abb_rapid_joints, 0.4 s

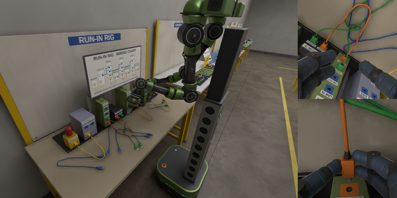R joints -33 19 54 -36 -91 -50, 506 -36 55, 12 1 -99, -1 100 0, 12, tips 0 -14 145, 12 15 146, -12 15 146. L joints 42 -16 125 -20 -86 -100, 345 450 243, 41 -7 -91, -41 87 -26, 31, tips 0 24 145, 12 -23 147, -12 -23 146. Torso joints 817. Base. Camera -258 1066 843, 50 -71 -50, -80 -60 5
T_ROB_R: MoveAbsJ [-32.7,18.6,53.9,-36.3,-90.9,-49.8], vmax, fine, tool0;
T_ROB_R: g_MoveTo 12.3;
T_ROB_R: Set_thumb [0.0,-14.4,144.8];
T_ROB_R: Set_index [11.5,14.9,146.5];
T_ROB_R: Set_middle [-11.5,15.1,146.1];
T_ROB_L: MoveAbsJ [42.4,-15.6,124.8,-19.8,-85.6,-100.3], vmax, fine, tool0;
T_ROB_L: g_MoveTo 30.5;
T_ROB_L: Set_thumb [0.0,24.3,145.1];
T_ROB_L: Set_index [11.5,-23.3,146.8];
T_ROB_L: Set_middle [-11.5,-23.4,146.4];
Set_torso [817.4];
Set_base [0.0,0.0,0.0];

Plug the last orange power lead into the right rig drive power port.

T_ROB_R: MoveAbsJ [-31.3,19.2,53.5,-35.6,-89.2,-51.9], vmax, fine, tool0;
T_ROB_R: g_MoveTo 0.0;
T_ROB_R: Set_thumb [0.0,-4.0,141.6];
T_ROB_R: Set_index [11.5,4.9,143.5];
T_ROB_R: Set_middle [-11.5,6.1,143.0];
T_ROB_L: MoveAbsJ [42.4,-15.6,124.8,-19.9,-85.6,-100.3], vmax, fine, tool0;
T_ROB_L: g_MoveTo 30.2;
T_ROB_L: Set_thumb [0.0,24.3,145.0];
T_ROB_L: Set_index [11.5,-23.4,146.8];
T_ROB_L: Set_middle [-11.5,-23.5,146.4];
Set_base [-0.1,0.0,0.0];
